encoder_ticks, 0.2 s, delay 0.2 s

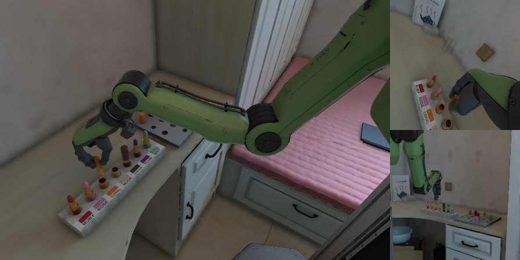R joints 26 -6 82 -72 -9, 624 -93 126, -1 0 -100, 98 18 -1, 7, tips 15 36 124, 24 57 125, 6 57 125, -10 43 56. Torso joints 767. Camera 370 276 601, 5 -74 -67, -99 -12 6
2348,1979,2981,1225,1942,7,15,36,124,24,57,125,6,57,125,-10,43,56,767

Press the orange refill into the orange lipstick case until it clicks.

2343,1975,2944,1273,1942,0,15,46,121,23,52,123,6,52,123,-10,42,56,767
